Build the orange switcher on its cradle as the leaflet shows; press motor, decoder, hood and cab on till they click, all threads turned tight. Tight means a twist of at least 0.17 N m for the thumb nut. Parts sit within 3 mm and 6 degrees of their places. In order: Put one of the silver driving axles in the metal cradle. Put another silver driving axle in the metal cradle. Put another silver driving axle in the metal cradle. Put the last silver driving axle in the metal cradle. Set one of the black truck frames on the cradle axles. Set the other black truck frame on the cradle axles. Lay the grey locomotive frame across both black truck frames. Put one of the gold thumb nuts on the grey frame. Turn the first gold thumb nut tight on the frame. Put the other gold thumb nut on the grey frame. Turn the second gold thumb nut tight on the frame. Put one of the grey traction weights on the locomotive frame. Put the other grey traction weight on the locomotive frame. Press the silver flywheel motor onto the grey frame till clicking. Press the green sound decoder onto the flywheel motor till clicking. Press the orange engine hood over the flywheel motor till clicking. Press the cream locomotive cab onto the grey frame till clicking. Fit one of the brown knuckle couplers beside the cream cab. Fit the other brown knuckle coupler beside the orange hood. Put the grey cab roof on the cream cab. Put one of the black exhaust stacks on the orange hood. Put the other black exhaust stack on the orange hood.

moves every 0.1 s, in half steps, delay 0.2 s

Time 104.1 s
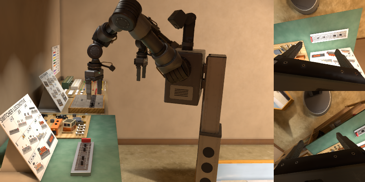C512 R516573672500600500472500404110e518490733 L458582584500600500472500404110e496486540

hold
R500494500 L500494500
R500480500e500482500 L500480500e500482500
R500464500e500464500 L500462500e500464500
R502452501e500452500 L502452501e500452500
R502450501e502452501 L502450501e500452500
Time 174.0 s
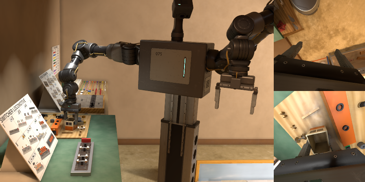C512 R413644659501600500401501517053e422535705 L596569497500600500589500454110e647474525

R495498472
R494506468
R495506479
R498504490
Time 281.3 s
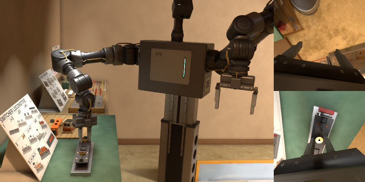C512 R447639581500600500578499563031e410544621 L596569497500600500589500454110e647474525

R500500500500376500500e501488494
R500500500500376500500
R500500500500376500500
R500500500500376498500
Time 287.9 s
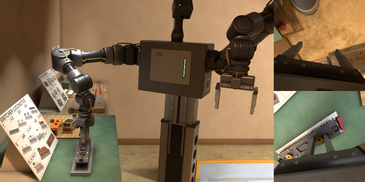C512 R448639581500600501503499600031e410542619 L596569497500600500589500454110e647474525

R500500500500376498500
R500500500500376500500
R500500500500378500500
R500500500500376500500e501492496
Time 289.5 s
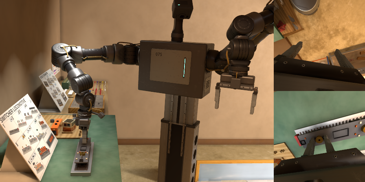C512 R447639581500600500516500401031e411536616 L596569497500600500589500454110e647474525

hold
hold
R500500500500548500500
R500500500500596500500
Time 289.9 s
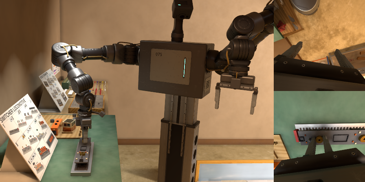C512 R447639581500600500530500405024e411536616 L596569497500600500589500454110e647474525

R500500500500620500500e497504505
R500500500500624500500
R500500500500624500500
R500500500500624502500
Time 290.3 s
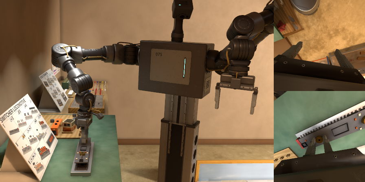C512 R447639581500600501478501402024e411537617 L596569497500600500589500454110e647474525

R500500500500624502500
R500500500500622500500e499506504
R500500500500622500500
R500500500500624502500
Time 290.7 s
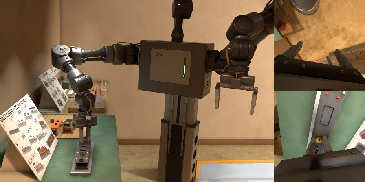C512 R447639581500600501411500454024e411539618 L596569497500600500589500454110e647474525

R500500500500626502500e500506500
R500500500500624500500
R500500500500622500500
R500500500500624502500
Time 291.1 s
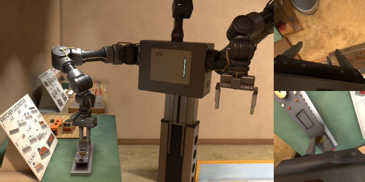C512 R447639581500600500407500537024e410540619 L596569497500600500589500454110e647474525

R500500500500626502500e501504498
R500500500500624502500
R500500500500624500500
R500500500500624500500
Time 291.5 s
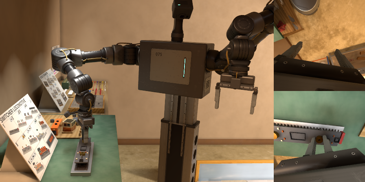C512 R447639581500600500468500595024e410542620 L596569497500600500589500454110e647474525

R500500500500624500500e499502502
R500500500500624500500
R500500500502624500500
R500500500502624500500
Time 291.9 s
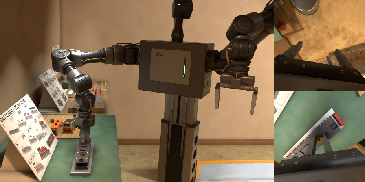C512 R447639581500600500551500586024e410543620 L596569497500600500589500454110e647474525

R502500500500624500500
R502500500500624500500e500506502
R500500500500624500500
R500500500500614500510
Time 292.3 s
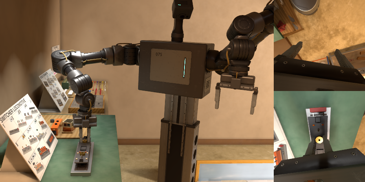C512 R447639581500600500599500516024e410545621 L596569497500600500589500454110e647474525

R500500500500576500507
hold
hold
hold
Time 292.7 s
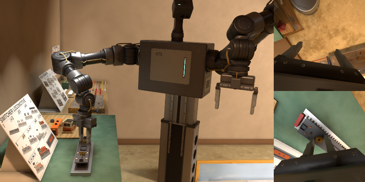C512 R447639581500600500584500445034e410547621 L596569497500600500589500454110e647474525

hold
R502500500500452500500e499490496
R502500500500402500500
R500498500500378500500
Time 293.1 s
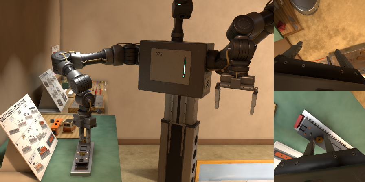C512 R447639581500600500584500446031e410547622 L596569497500600500589500454110e647474525

R500498500500374500500
R500500502500374498500e500490498
R500500502500374498500
R500500500500374500500
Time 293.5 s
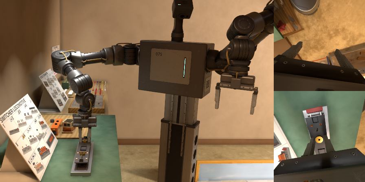C512 R448639581500600500597500526031e410545621 L596569497500600500589500454110e647474525

R500500500500374500500
R500500500500374500500e502492493
R500500500500374500500
R500500500500374500500
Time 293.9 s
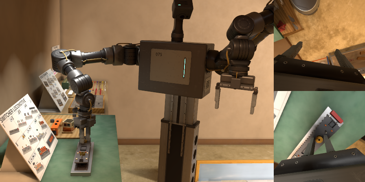C512 R448639581500600501542499591031e410544620 L596569497500600500589500454110e647474526

R498500500500374500500e498488499
R500498500500374498500
R500498500500374498500
R500500500500374500500e499488496
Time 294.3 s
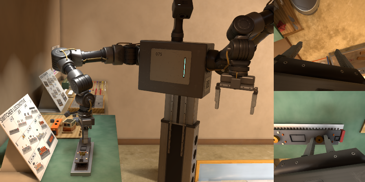C512 R447639581500600501457499590031e410542619 L596569497500600500589500454110e647474525

R500500500498376500500
R500500500500374500500
R500500500500374500500
R500500500500374498500e503492495
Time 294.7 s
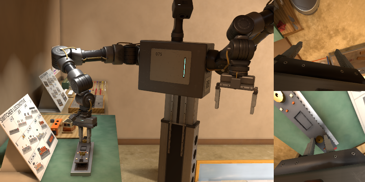C512 R448639581500600500403500524031e410540618 L596569497500600500589500454110e647474525

R500500502500374498500
R500498500500374498500
R500498500500384500484e501490496
R500500500500424500500
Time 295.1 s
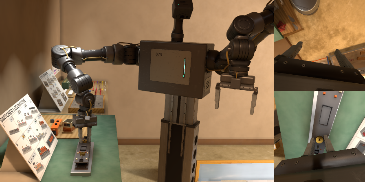C512 R448639581500600500420500440031e411539618 L596569497500600500589500454110e647474525

R500500500500468500500
hold
R500502500500500500500
hold
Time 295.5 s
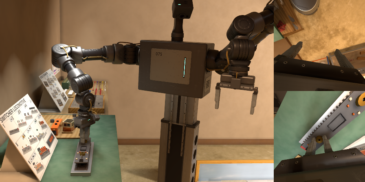C512 R448639581500600500454500411024e411537617 L596569497500600500589500454110e647474525

hold
R500502500500546500500
R500502500500594500500
R500502500500618500500e497504505
R500502502500620500500
R500502502500620500500
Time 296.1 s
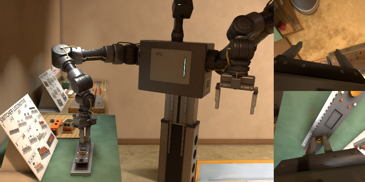C512 R447639581500600500430500429024e411538618 L596569497500600500589500454110e647474525

R500502502500620500500
R500502500500622500500e502508500
R500502500500622500500
R502502500500620500500
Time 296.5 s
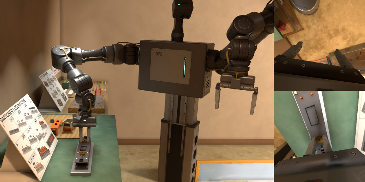C512 R447639581500600500400500504024e410540619 L596569497500600500589500454110e647474525

R502502500502620500500
R502502500502622500500e500506500
R500502500500622500500
R500502500500620502500
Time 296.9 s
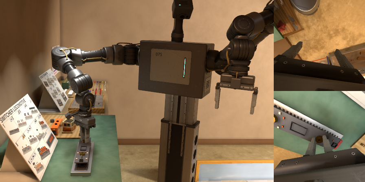C512 R447639581500600500436500577024e410542619 L596569497500600500589500454110e647474525

R500502500500622502500
R500502500500622500500e502506500
R500502500500620500500
R502502500500620500500
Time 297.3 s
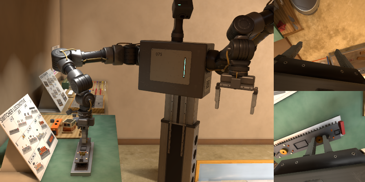C512 R447639581500600500515500599023e410543620 L596569497500600500589500454110e647474525

R502502500500620500500
R500502500500620500500e499508504
R500502500500612500500
R500502500500574500500
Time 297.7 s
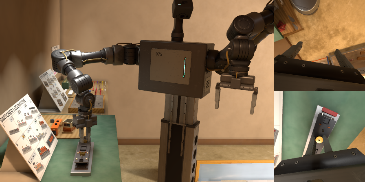C512 R448639581500600500584500555023e410545620 L596569497500600500589500454110e647474525

hold
hold
hold
R500502502500534500500
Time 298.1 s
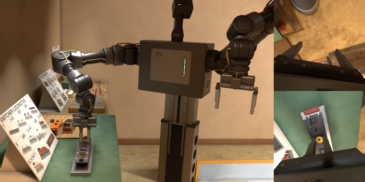C512 R447639581500600500600500504023e410546621 L596569497500600500589500454110e647474525

R500502502500564500500
R500502502500552500500
R500502500500522500500
hold
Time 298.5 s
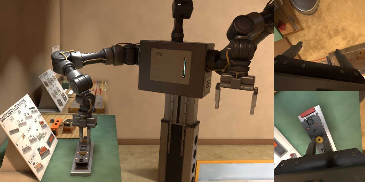C512 R447639581500600500599500483023e410546621 L596569497500600500589500454110e647474525

hold
R500502500500534500500e500496498
R500502500500564500500
R500502500500552500500
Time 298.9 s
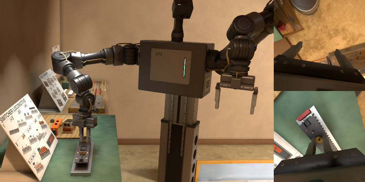C512 R447639581500600500596500473023e410546621 L596569497500600500589500454110e647474525

hold
R500502500500504500500
hold
hold
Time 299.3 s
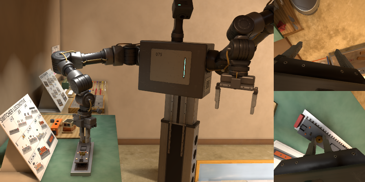C512 R447639581500600500583500445023e410546621 L596569497500600500589500454110e647474525

R500502500500498500510
R500502500500498500509
hold
hold
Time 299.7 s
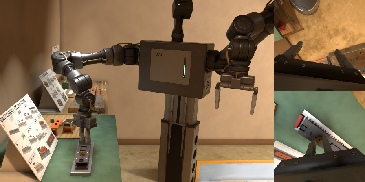C512 R447639581500600500583500444025e410546621 L596569497500600500589500454110e647474525

hold
hold
R502500500500452500500
R500500500500404498500
R500500500500378498500e500488498
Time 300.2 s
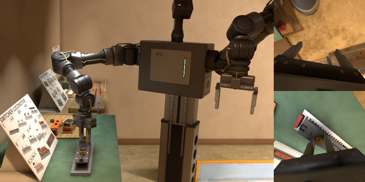C512 R447640581500600500585500447032e410546621 L596569497500600500589500454110e647474525

R500498500500374500500
R500498500500376500500
R500500500500376500500
R500500500500374500500e501494496
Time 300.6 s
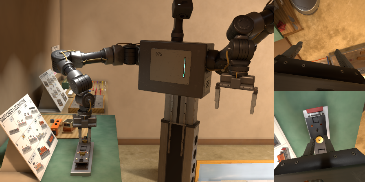C512 R448639581500600500596500527032e410545621 L596569497500600500589500454110e647474525

R500500502500374500500
R500500502500376500500e501486494
R500500500500376500500
R500498500500374500500
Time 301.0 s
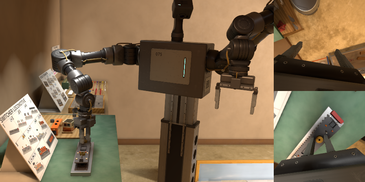C512 R448640581500600501541499591032e410544620 L596569497500600500589500454110e647474525

R500498500500376498500
R500500500500376498500
R498500500500374500500e501492496
R498500500500374500500
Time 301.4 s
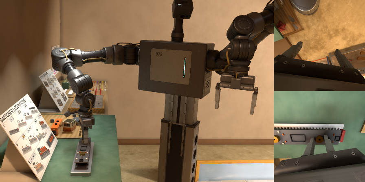C512 R448639581500600500457500590032e410542619 L596569497500600500589500454110e647474525

R500500500500374500500e501486494
R502500500500376498500
R502498500500384498483
R500500502500424500500
